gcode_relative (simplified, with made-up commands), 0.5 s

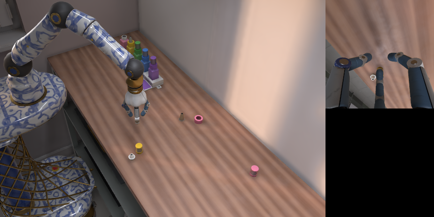R 413 -377 106, 0 2 -100, 57 -82 -2, 41, tips 0 -28 147, 25 14 147, -25 14 146. Base. Camera -30 -1300 1110, 38 62 -69, 85 -52 1

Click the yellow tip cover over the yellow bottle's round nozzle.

G91 G1 X-39.6 Y-83.5 Z-30.3 A0.1 B-0.1 C15.3 S40.6
